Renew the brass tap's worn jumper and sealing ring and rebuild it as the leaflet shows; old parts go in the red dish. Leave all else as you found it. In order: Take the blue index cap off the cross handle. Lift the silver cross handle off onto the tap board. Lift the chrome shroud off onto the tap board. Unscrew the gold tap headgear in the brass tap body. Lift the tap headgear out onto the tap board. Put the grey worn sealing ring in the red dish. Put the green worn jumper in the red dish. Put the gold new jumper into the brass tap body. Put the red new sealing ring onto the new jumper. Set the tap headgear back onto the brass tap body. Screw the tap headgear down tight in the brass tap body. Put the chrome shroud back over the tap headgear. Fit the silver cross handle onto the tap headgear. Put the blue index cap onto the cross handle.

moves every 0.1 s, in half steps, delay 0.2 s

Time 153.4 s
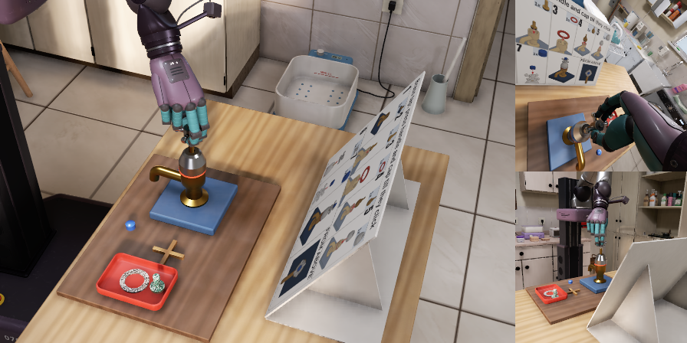C543 R476686476500600499546499411025t515527624i523567625m506569625r490542557l478542551e434566547

R499526499
R497526500
R499522501
R499516501
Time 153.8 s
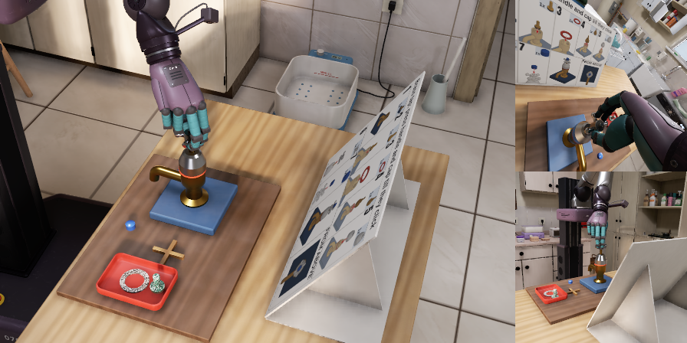C543 R476689476502600496548496412025t514527624i523566625m506569625r490543557l478542551e438569550

R497510500
hold
hold
hold
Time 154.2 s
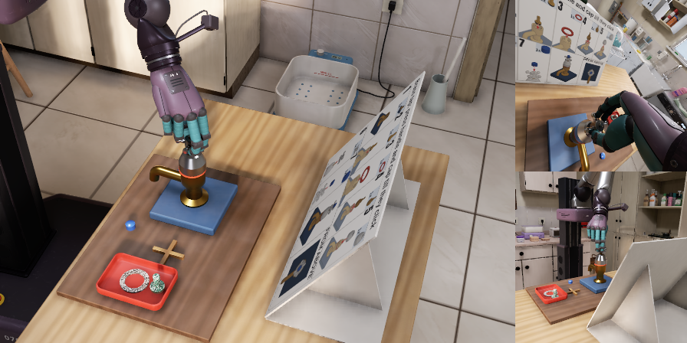C543 R476692476502600496548496412025t514527624i523566625m506569625r490543557l478542551e440571550

Rt500504499i500499500m500498499
Rt500499500i500499500m500499500
Rt500498500i500502500m500502500
Rt500496500i500504500m500504500
hold
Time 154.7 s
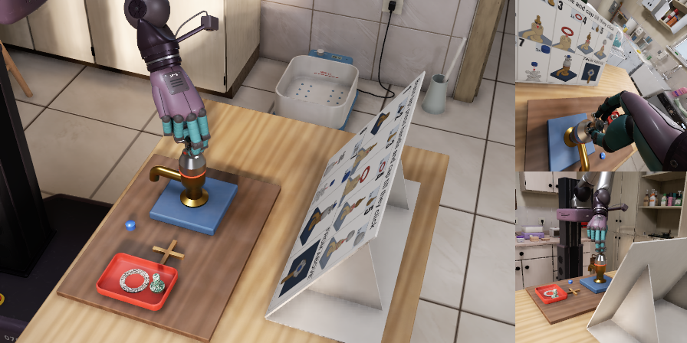C543 R476692476502600496548496412026t515526624i523567626m506569625r490543557l478542551e440571549

R500502500
Ri500502500m499500500r500500502l500498502
Rt500499500m500499500r500500504l501497503
Rr500498506l501498505
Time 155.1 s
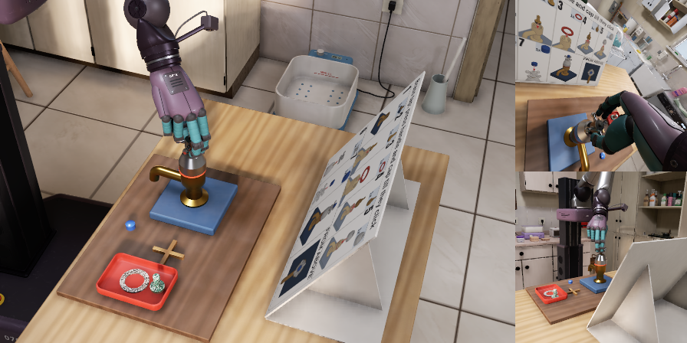C543 R476692476502600496548496412034t514523624i523571626m506573625r490543557l478542551e440571549

Rr500500504l500500504
Rr500500502l500500503
Rt501499500r500500502
R497494500503500500500l500500502
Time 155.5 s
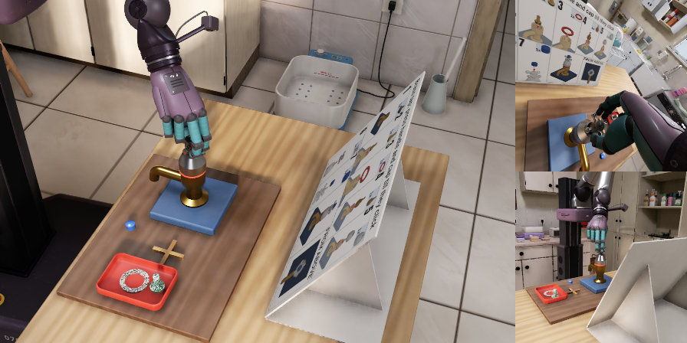C543 R476693476502600496548496412035t514522624i523572626m506572625r490542562l479539556e440571549

R497482503506500503500
R496472504507500504500t500511500i500488500m500488500r500499502l501500502
R496472504
R496478504t500511501i500488500m500488500
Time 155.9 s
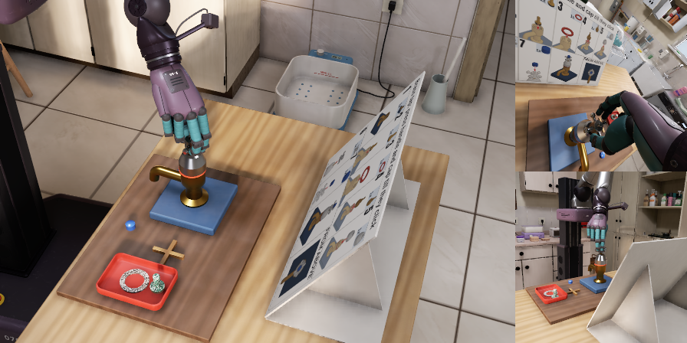C543 R476691477501600498548498412035t515521624i523572626m506572625r490542564l478539558e438570548

Rt500503500
Rt500503500
Rt500503499i500497499m500498499
Rt501509497i500495498m500496498r500500498l500500498
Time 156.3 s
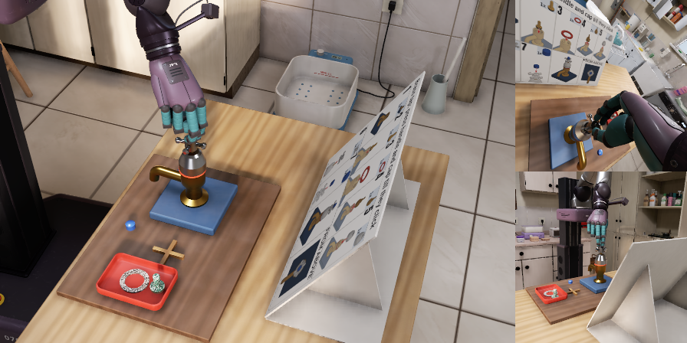C543 R475687477500600499548499412010t515533625i523558626m506558626r490541566l479539560e434566547

Rt500502500i501500500m500501500r500499500l499500500
R497504500i500502501m500502501l500500501
R497508500i500503501r500500501l500500501
R497512500
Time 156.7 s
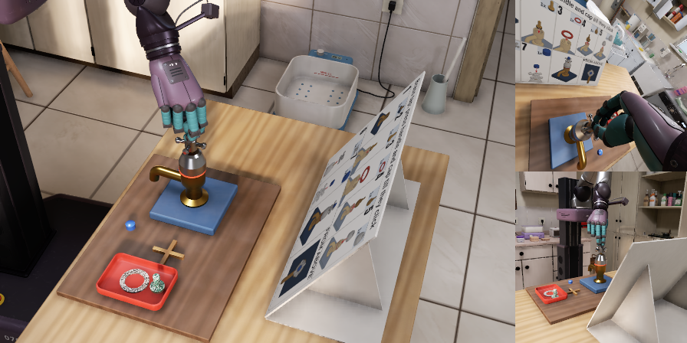C543 R475687477500600500548500412003t516538623i524556625m506557625r490540565l478539559e434566547

R500516500
R500516500
R499518501
R497520503
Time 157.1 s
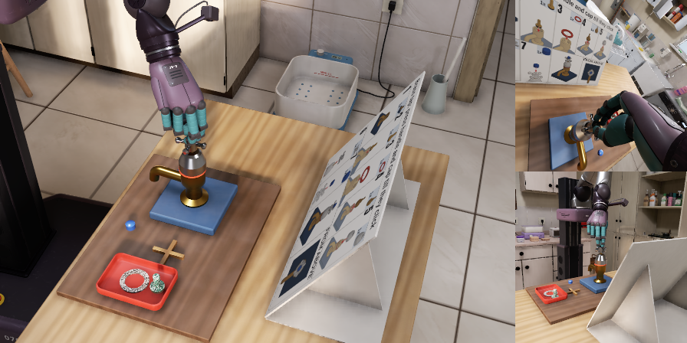C543 R475688477500600499548499412006t515536624i524558626m506557624r490540566l478539560e435567547

R497522503
Rm500503502
R496522504t500501500m500504503
R496520504
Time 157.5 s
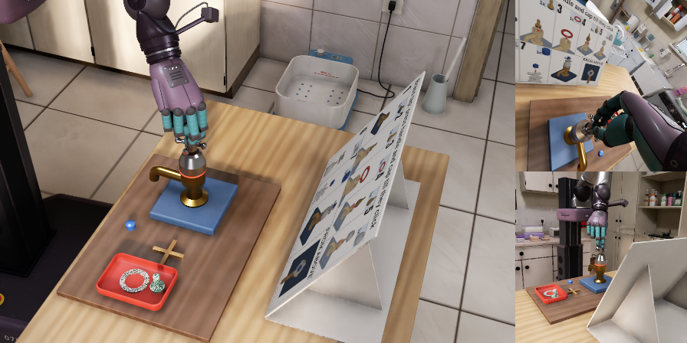C543 R476689477501600499548499412006t515535624i524558626m506556624r490540566l478539560e435567547

hold
Rt500501500m501505504
hold
R496506504m501506504
R494478503t500502500m501506505
R477458492t500489500i500511500m501519504
R447450472m500518502
R418474457501502499500m499507498
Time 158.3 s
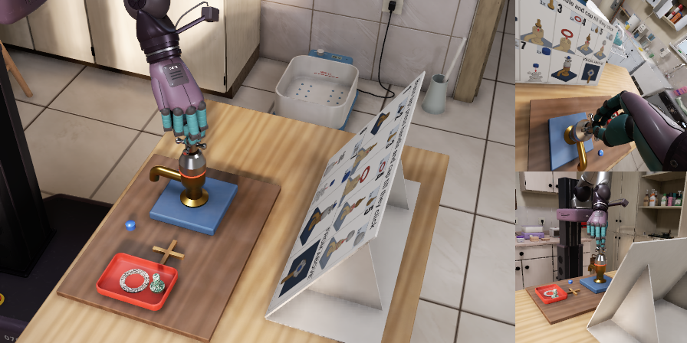C543 R475689477500600499548499412006t515536624i524558626m506557625r490540566l478539560e435567547

R402516450m499498497
R406556451t500499500m500495498e492520432
R415588457501502501500e523548434
R429606465500504500500e544572437
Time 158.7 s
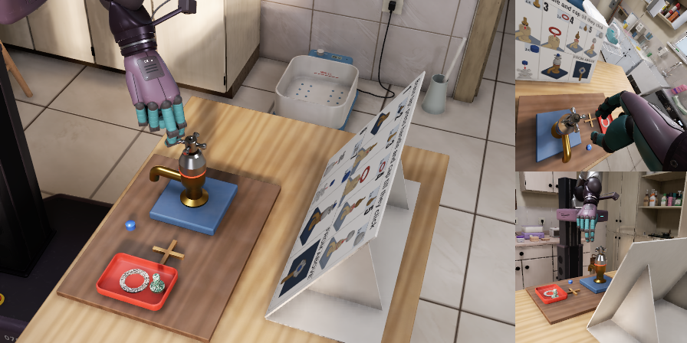C543 R464683471501600500547499412030t515525624i524569626m506572626r490540566l478539560e425560540

R442618471500504500500e557590441
R455624478500504500500
R468626484
R480618489
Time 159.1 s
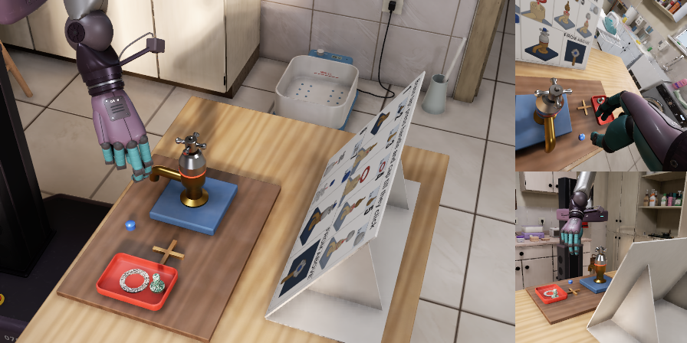C543 R451699464500600500546500411029t515525624i524569626m507569626r490540566l478539560e431571529

R488600495499502499500
R493570499
R497538500499502499500
hold
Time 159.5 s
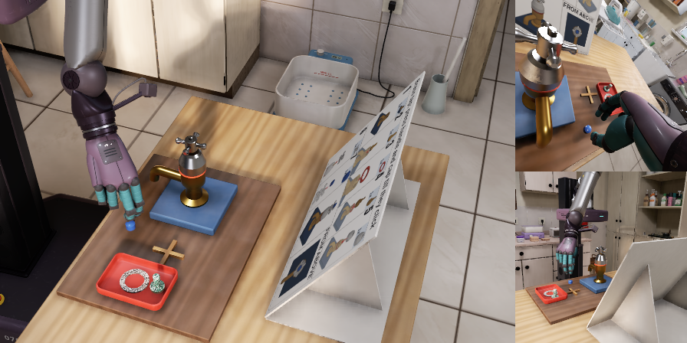C543 R447720462500600501545501411029t515525624i524569626m507569626r490540566l478539560e440589522

hold
hold
R497514503
R497526503
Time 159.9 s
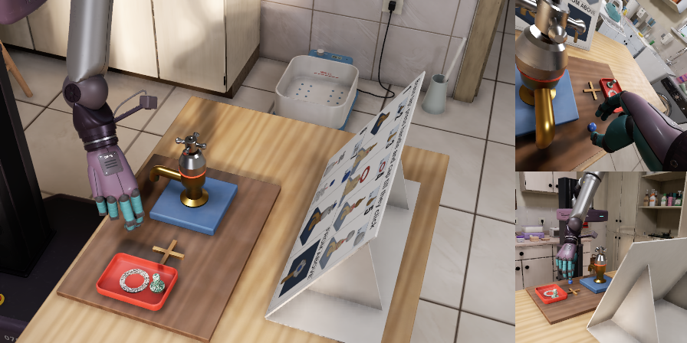C543 R447724462501600500544500410029t515525624i524569626m507569626r490540566l478539560e442594521

R497534503
R499530501
R499522501
R499510501
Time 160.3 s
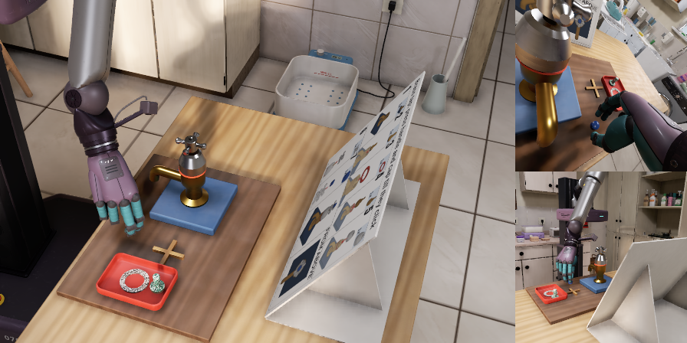C543 R447728462500600500544500410029t515525624i524569626m507569626r490540566l478539560e443597521

R499504501
Rt500506500i500494500m500494500
Rt500504500i500497500m500498500
Rt501512497i499494498m499494498r500500498l501500498
Rt502520494i499491497m499491496r500500497l501500497
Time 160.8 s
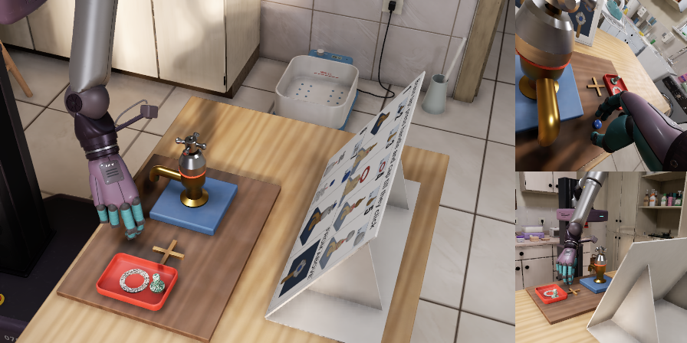C543 R447730462501600500544500410029t515525624i524569626m507569626r490540566l478539560e444599520

Rt502521493i499491497m499490496r500500497
Rt501513496i499492498m500494498r500500497l501500497
R499498501r500500497
R499486501i499491498l501500498
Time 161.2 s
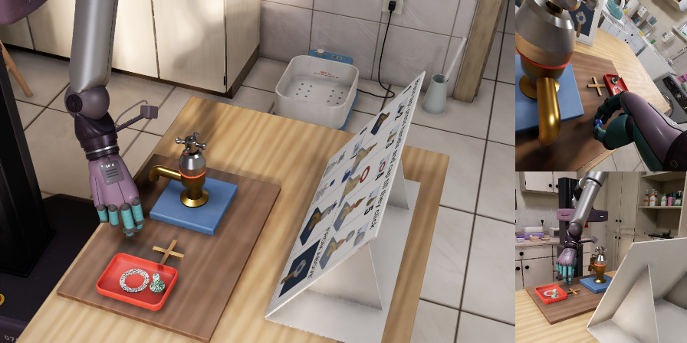C543 R447730462501600500544500410011t515536622i523562624m506561623r490540564l479539557e444599520

R500466500t502513496m500494499r500500497l500500498
R501436501i499491497m500494498l500500498
R506410503t502514495i498490497r500501497l500500498
R510390507
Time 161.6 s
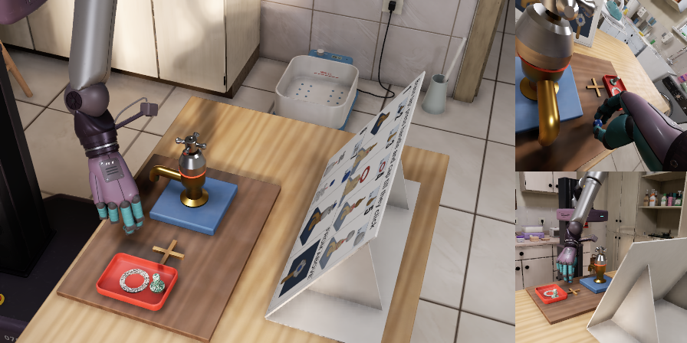C543 R447728462501600500544500410010t515536623i524561625m506560624r490540560l479539554e443597521

R519380512
R530378517501500501500t502515495m500493498r499501499l500501499
R543380524
R558390532
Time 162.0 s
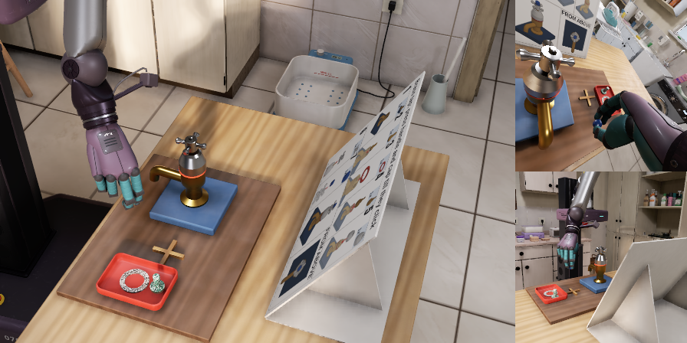C543 R448713463501600500544499410009t515536623i524561625m506560624r490541558l479539552e437580525

R572404540r500501499l500501499
R587426547
R595446550
R587474547
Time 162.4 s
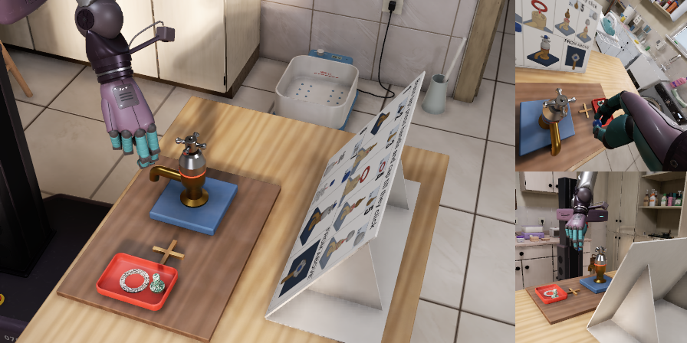C543 R456692467500600500544500410009t515536623i524561625m506559625r490541557l479540552e428565536

R571494538
R542506522
hold
hold
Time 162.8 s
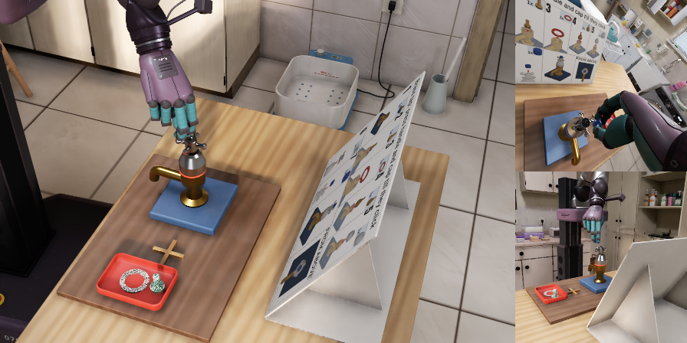C543 R471684475500600500544500410009t516536623i524561625m506559625r490542556l478541551e431563547

R499502501
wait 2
R497504500
R496508499
R496514499
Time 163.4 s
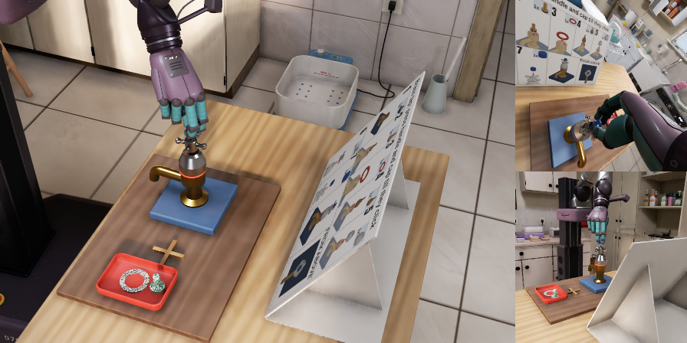C543 R475684478500600500544500410009t516536623i524561625m506559625r490542556l478541551e433564549

R496518499
R499518499
R500516500
hold
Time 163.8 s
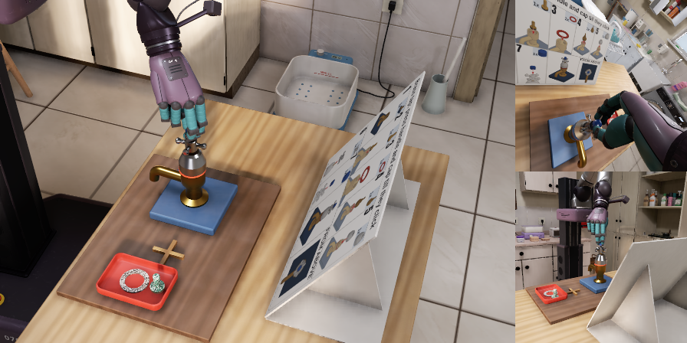C543 R475686477500600500544500410009t516536623i524561625m506559625r490542556l478541551e434565548

hold
hold
hold
R497506500
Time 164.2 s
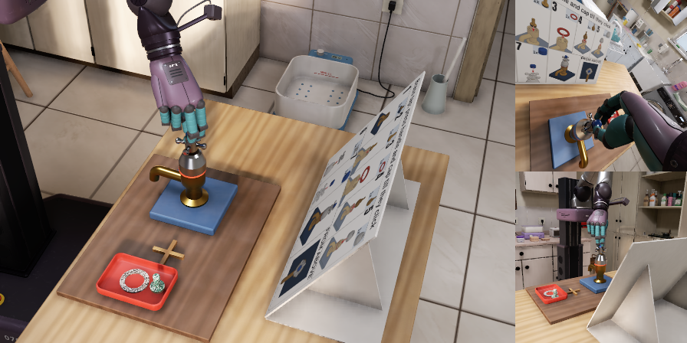C543 R475688478500600501544500410009t515535623i524561625m506559625r490542556l478541551e435567548

R497508500t503516494i498489496m499493496r500501500l500501500
R497512500
R497512500
R497512500t502517494m500495498
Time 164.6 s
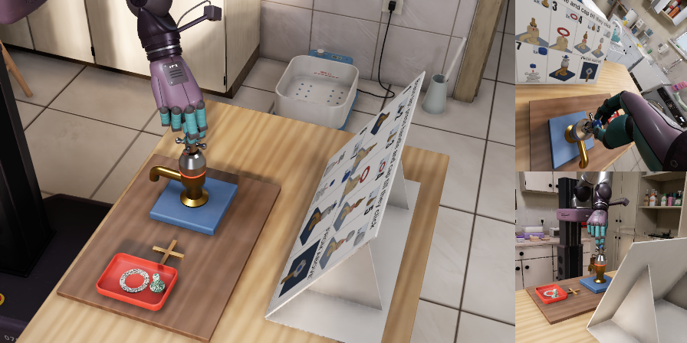C543 R475688477500600500544500410009t516535623i523561625m506559624r490542556l478541551e435567548

R497514500
hold
hold
R497502500
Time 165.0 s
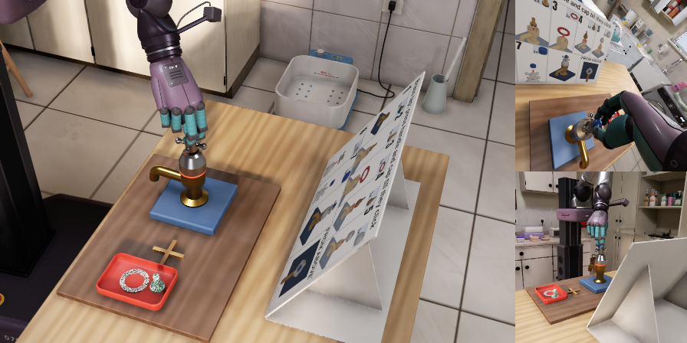C543 R475689477501600500544500410009t516535623i523560625m505558623r490543556l478542551e436567548

R497494500
R497492500
hold
R499496499
hold
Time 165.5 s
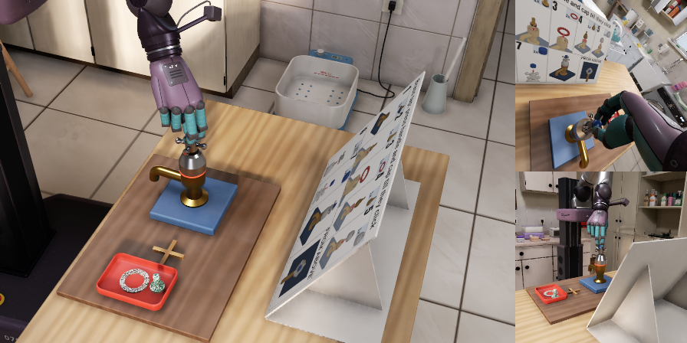C543 R475688478500600500544500410009t516535623i523560625m505558624r490543556l478542551e435567548

hold
R497500500
Rt501518493i498488496m500494497
hold
R497500500
Rt500511497i499493498m500496499
Rt500502500i500499500m500499500
Rt500498500i500502500m500502500
Rt500497500i500504500m500504500
Rt500495500i500505500m500506500r500499501l500499501
Rt499494500i500505500m500506500r500498504l500500503
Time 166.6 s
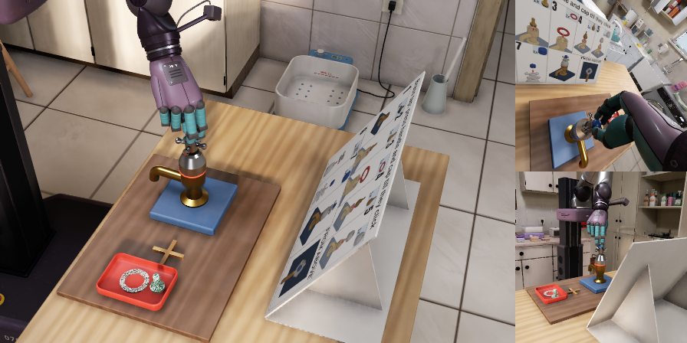C543 R475688477500600500544500410013t516533624i524563625m505560624r490543556l478542551e435567548

Ri500502500r500499503l500499504
Rm501502501r500499507l501497504
R499492501m501501501r500499505l501498505
R496466504r500499505
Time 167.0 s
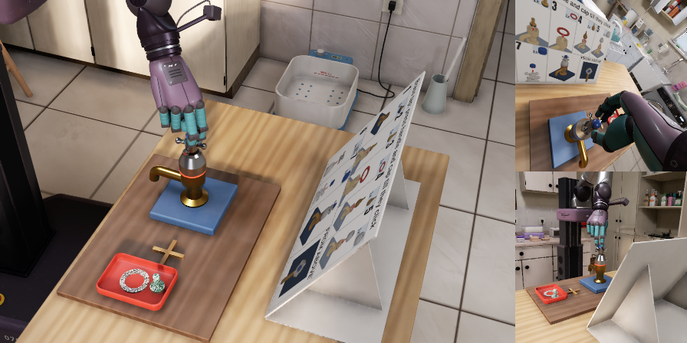C543 R475688477500600500544500410024t515527624i524567625m505566624r490541560l478541554e435567548

R488436510t500490501i500510500m500510500
R470416524t500487501i500512500m500513500l500500502
R457414534r500500501
R455430537t500495500
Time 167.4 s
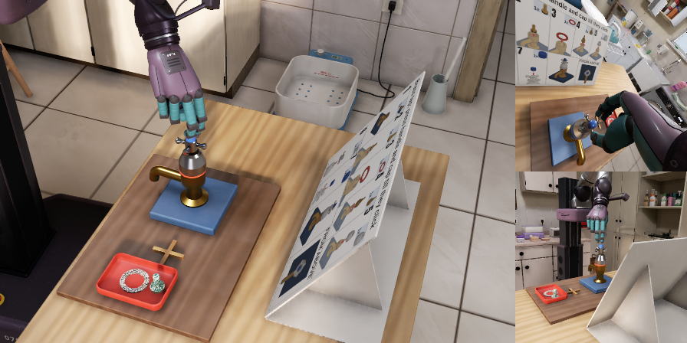C543 R474683478500600500544500410029t515525624i524569625m506569625r490540565l478539558e432563549

R465452533m500501500
R478478521i500501500
hold
R496500502
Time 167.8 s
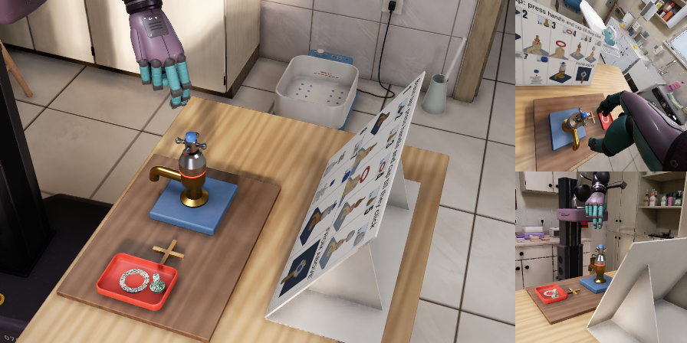C543 R468670484500600500544500410049t515515625i524579625m506580625r490540566l478539560e420553556

hold
hold
hold
hold
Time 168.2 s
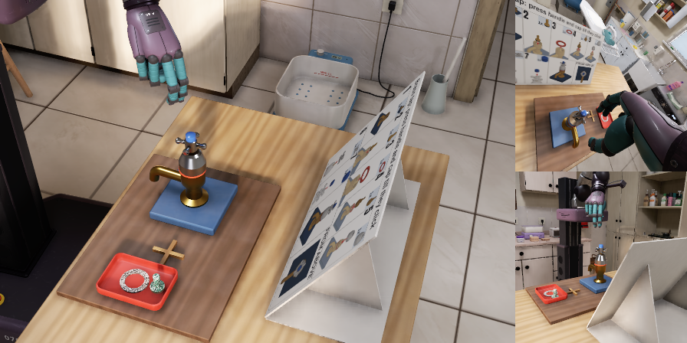C543 R466669485500600500544500410050t515514625i524579625m506580625r490540566l478539560e418552557

R500502500
hold
R500502500
hold
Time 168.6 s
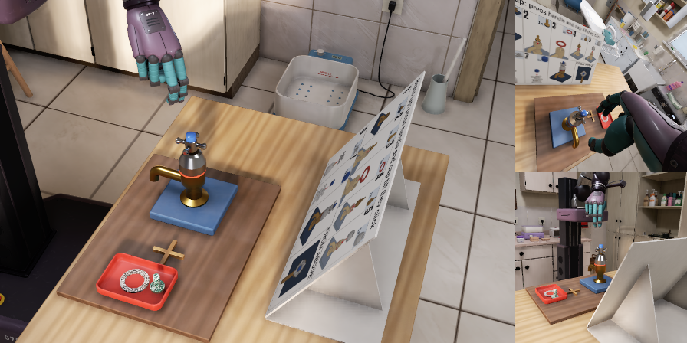C543 R467669485500600500544500410050t515514625i524579625m506580625r490540566l478539560e418552557

hold
hold
hold
hold
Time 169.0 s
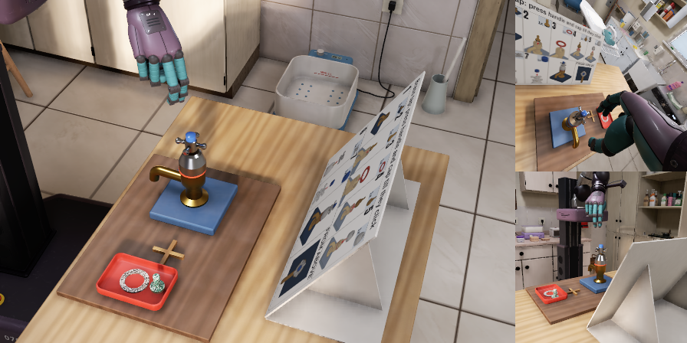C543 R467669485500600500544500410050t515514625i524579625m506580625r490540566l478539560e418552557

done
